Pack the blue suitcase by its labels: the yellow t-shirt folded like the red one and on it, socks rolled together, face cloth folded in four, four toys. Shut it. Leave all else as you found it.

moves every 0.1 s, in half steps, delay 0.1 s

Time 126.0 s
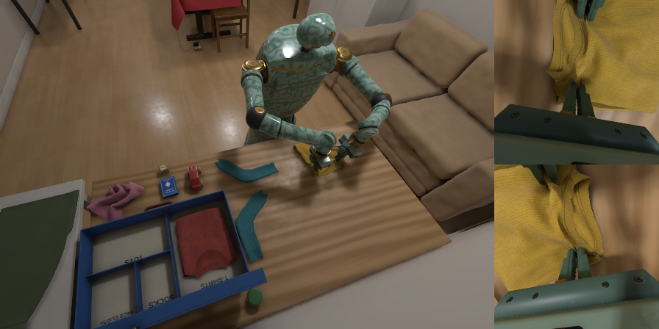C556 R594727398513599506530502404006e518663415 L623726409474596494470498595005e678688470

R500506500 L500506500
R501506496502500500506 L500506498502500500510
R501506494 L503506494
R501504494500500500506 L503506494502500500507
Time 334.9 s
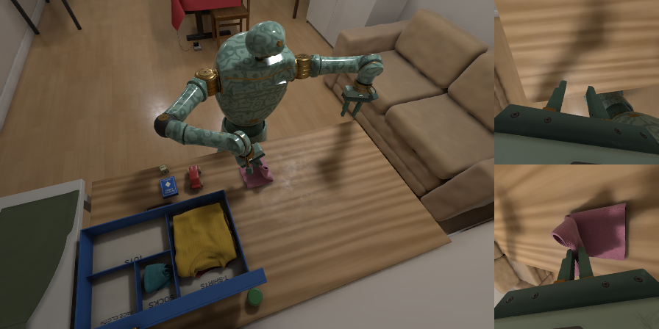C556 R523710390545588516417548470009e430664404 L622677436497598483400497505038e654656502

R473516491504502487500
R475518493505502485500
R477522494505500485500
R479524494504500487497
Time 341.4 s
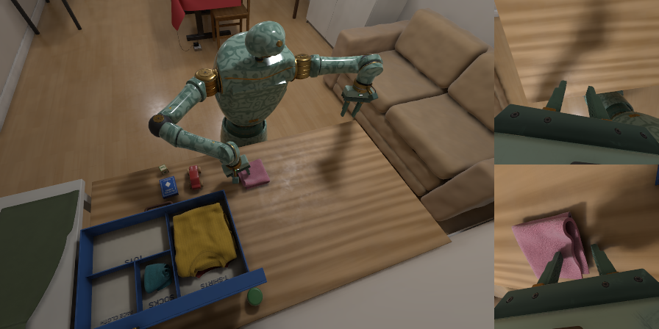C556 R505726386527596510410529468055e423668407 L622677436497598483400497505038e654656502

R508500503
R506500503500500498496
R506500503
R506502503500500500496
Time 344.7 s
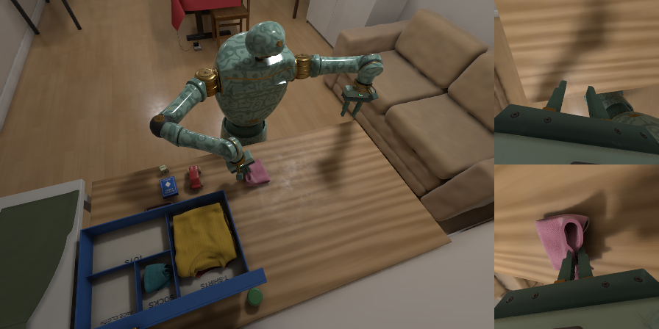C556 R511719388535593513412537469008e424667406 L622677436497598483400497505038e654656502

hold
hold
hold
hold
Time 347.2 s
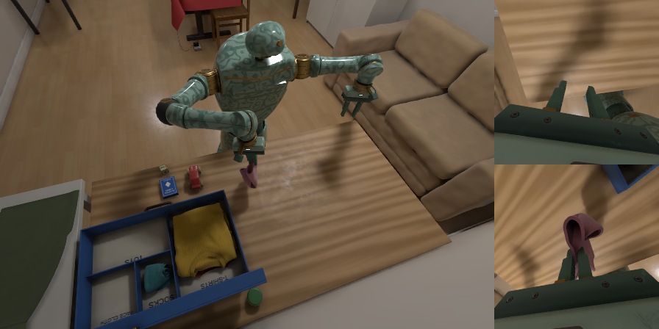C556 R515685376520598495403521513007e437646404 L622677436497598483400497505038e654656502

hold
hold
hold
hold
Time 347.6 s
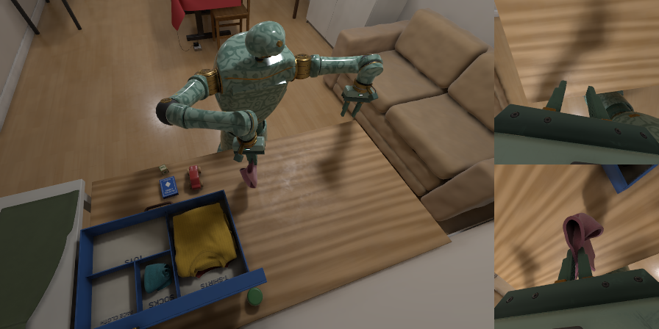C556 R515685376520598495403521513007e437646404 L622677436497598483400497505038e654656502

hold
R494496491500508500500
R485494479500518498500
R479490470498526498500
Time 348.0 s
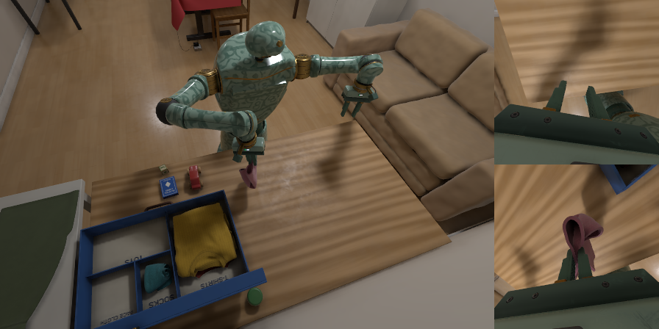C556 R514684375520598495404521516007e437646404 L622677436497598483400497505038e654656502

R474488463498532498500
R473486460498536498500
R471488458498536498500
R471488458496534497500
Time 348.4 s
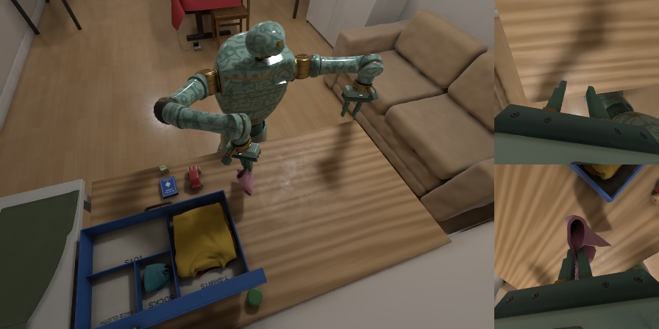C556 R509682367520597489410523538007e435646405 L622677436497598483400497505038e654656502

R471486458496534497500
R473486459498536498500
R473486460498536498500
R473488460496534497500
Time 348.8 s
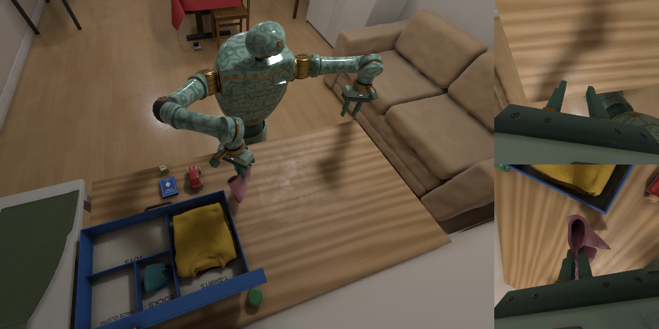C556 R504680359519597484421525556007e434645405 L622677436497598483400497505038e654656502

R471488460496534497500
R471488458498536498500
R473486459498536498500
R473486459496534497500
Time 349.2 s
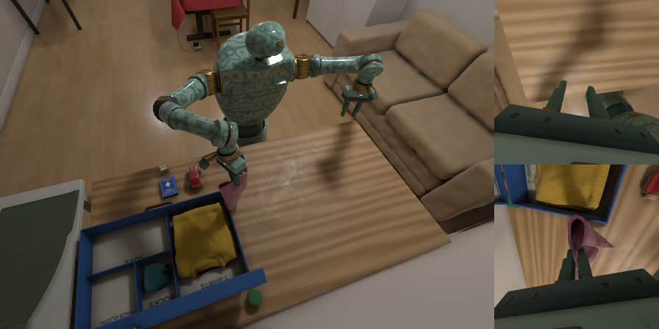C556 R498677348516596478441527576007e435644405 L622677436497598483400497505038e654656502

R473486460496534497500
R473486460496536497500
R475488461498534498500
R479490468498526498500
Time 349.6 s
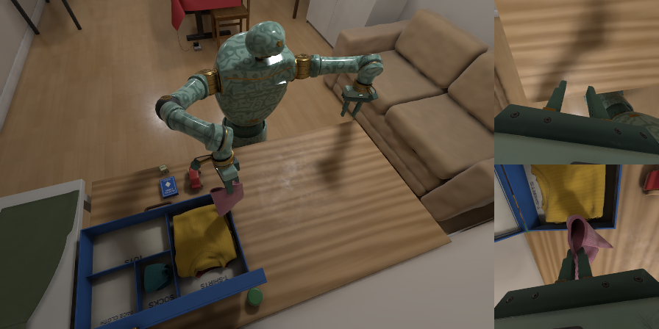C556 R492675340511595473462530588007e437643405 L622677436497598483400497505038e654656502

R485492479498518498500
R492494490498510500500
hold
hold
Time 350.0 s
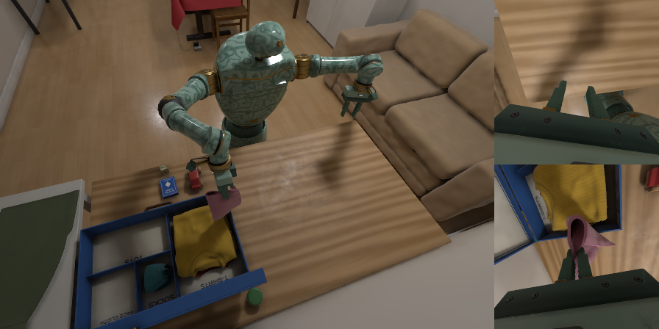C556 R490674335509595471472530591007e440643404 L622677436497598483400497505038e654656502

hold
hold
B501496500
B503489500
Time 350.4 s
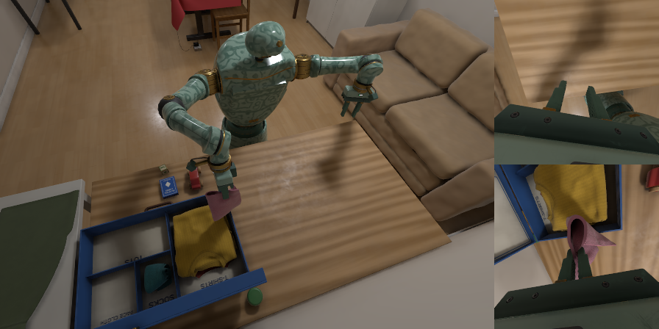C556 R490674335509595471472531591007e440643404 L622677436497598483400497505038e654656502

B506481500
R496500499500502498500 B509473500
B511466500
B512459500
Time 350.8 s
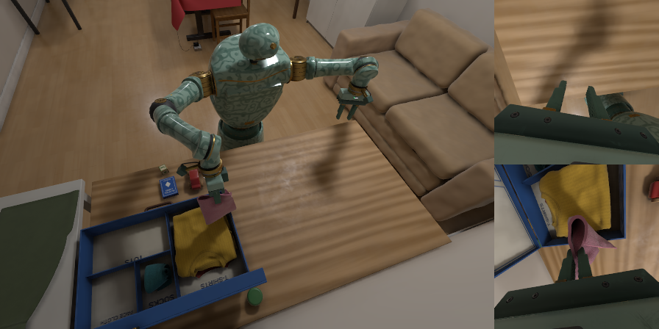C556 R482673330509595471472531591007e433643400 L614677430496598482400497505038e648656497

B514453499
B516447499
B518443500
B519439500
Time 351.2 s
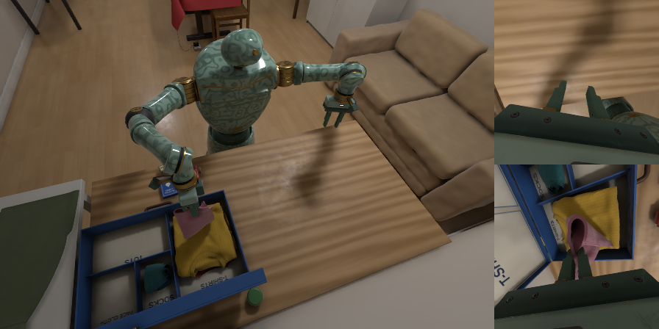C556 R464674318509595471472531591007e416643388 L596677418496598483400497505038e631656486

B520436500
B520434500
B520434499
B520434499
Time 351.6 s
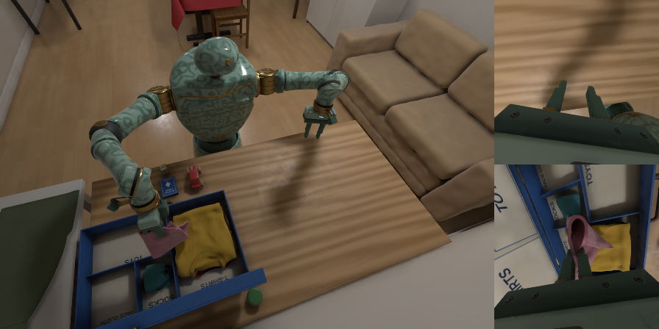C556 R440674302509595471472531591007e393643373 L572677402497598483400497505038e608656470

R500498502 B520435500
B520438500
B518442499
B516446499
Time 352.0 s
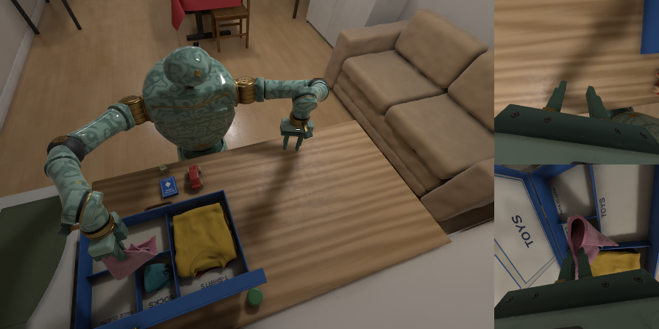C556 R419674288509595471473531591007e369643357 L551677388497598483400498506038e584656454

B515451500
B513457500
B511464500
B509471500
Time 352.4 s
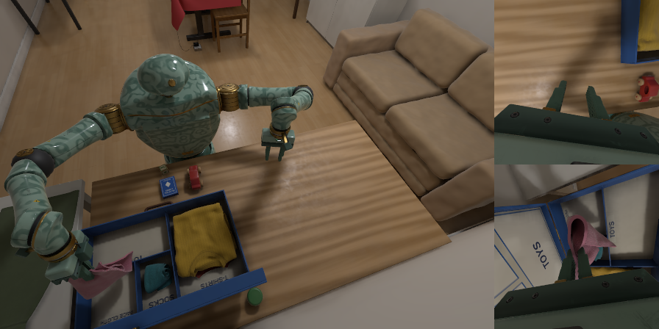C556 R399674274509595471473531591007e351643345 L531677374497598483400498506038e566656441

B507479500
B504487500
hold
hold
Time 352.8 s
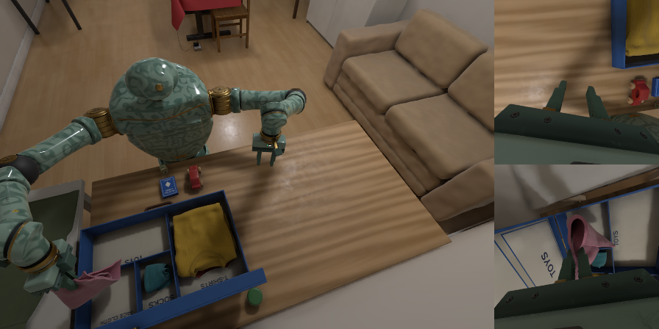C556 R392674270509595471473531591007e343643339 L525677369497598483400498506038e558656436

hold
hold
hold
hold
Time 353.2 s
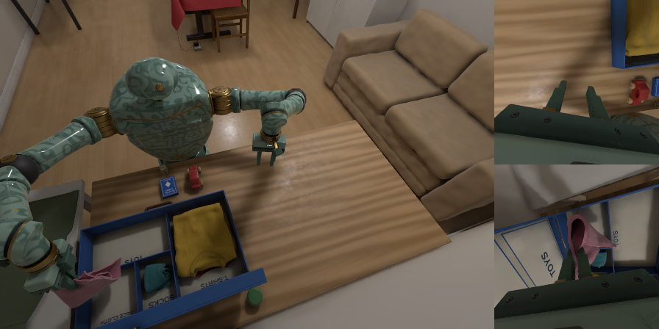C556 R392674270509595471473531591007e343643339 L525677370497598483400497506038e558656435

hold
hold
hold
hold
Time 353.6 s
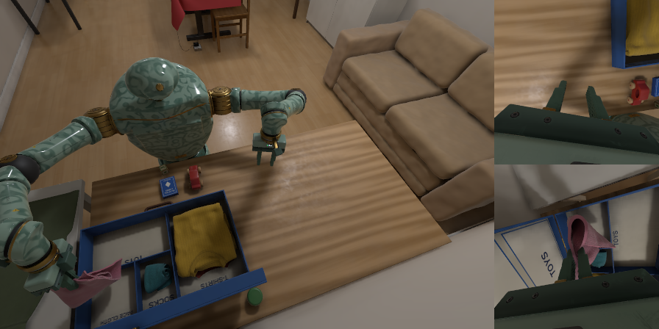C556 R392674270509595471473531591007e343643339 L525677370496598483400497506038e558656436

hold
hold
hold
hold
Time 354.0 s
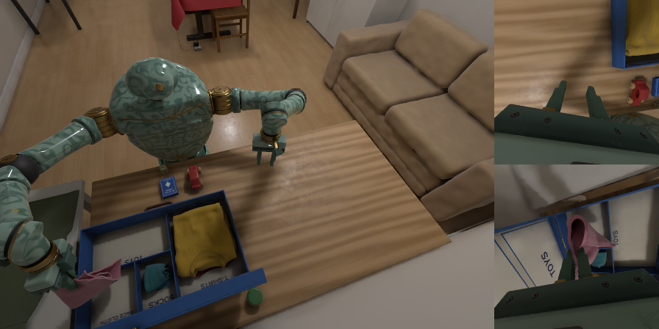C556 R392674270509595471473531591007e343643339 L525677370496598483400497506038e558656436

hold
hold
hold
hold
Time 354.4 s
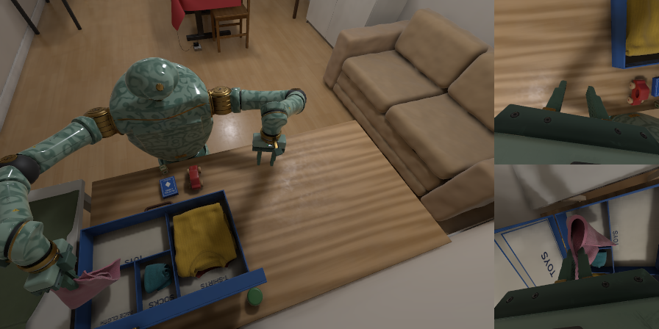C556 R392674270509595471473531591007e343643339 L525677370496598483400497506038e558656436

hold
R503502494
R506508487
R510514479
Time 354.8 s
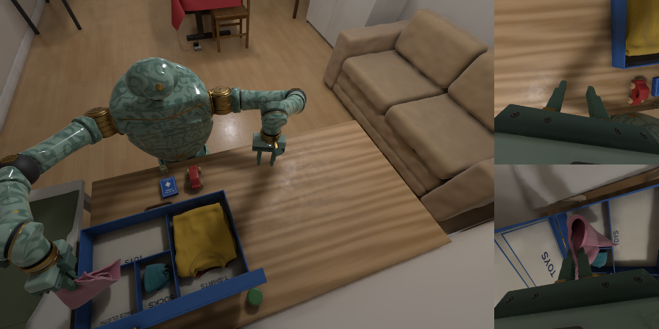C556 R393674269509595471473531591007e343643339 L525677370497598483400497506038e558656436

R511520474
R511522474
R511524475498500500500
R510528479
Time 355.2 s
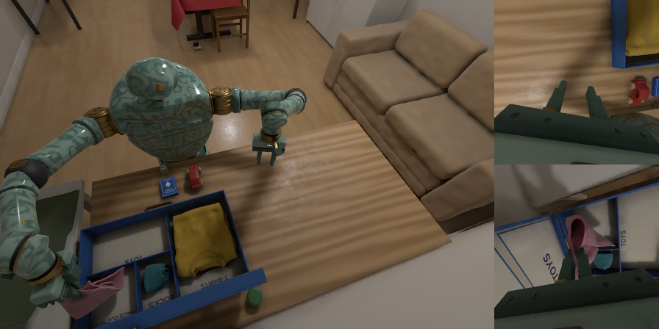C556 R395679264509595471473530591007e349645337 L525677370497598483400497506038e558656436

R509530481
R507532485
R506534491498500500500
R505536495
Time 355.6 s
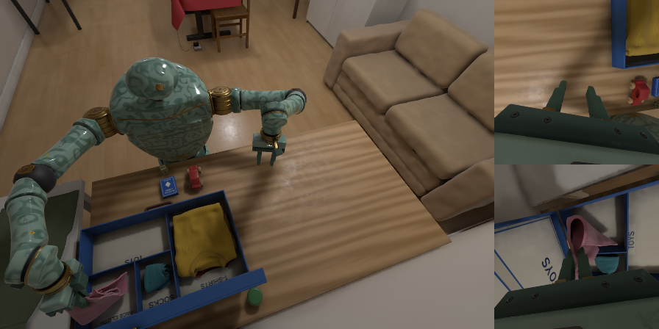C556 R397684260509595471472531591007e353649335 L525677370497598483400497506038e558656436

R505534495
R503534494498500500500
R503536494494500499500
R501536492489502496500
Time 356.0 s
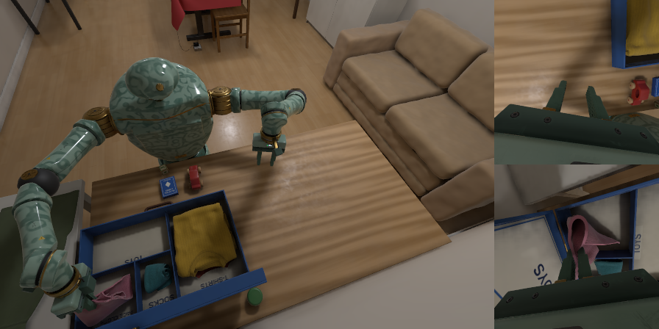C556 R398693258510595469472532590007e353653334 L525677370496598483400497506038e558656436

R502534490483502495500
R504534489481500494500
R504532489481500492500
R502524490483500493500
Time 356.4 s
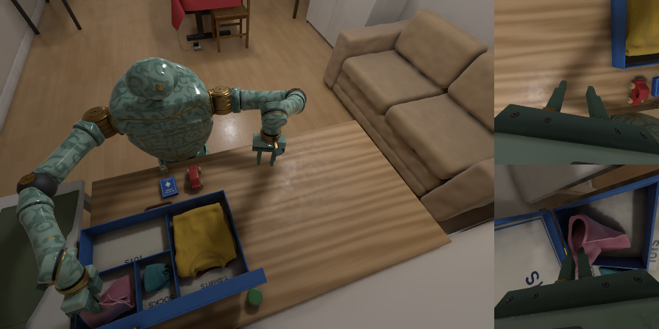C556 R399701256513590459473543586007e347659334 L525677370496598483400497506038e558656436

R501516492489500496500
R503506496494500499500
R502502500496500499500
hold
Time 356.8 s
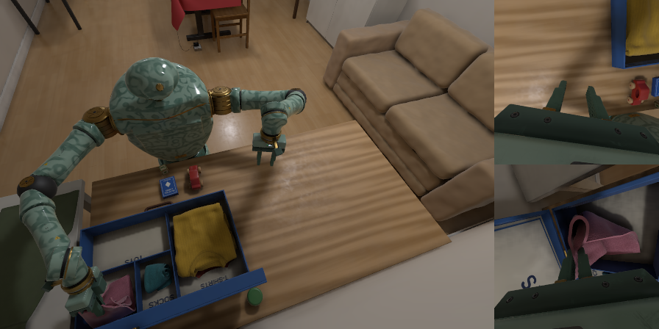C556 R400704254515587453474550583007e344663335 L525677370496598483400497506038e558656436

hold
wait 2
R498498500
hold
R498498500
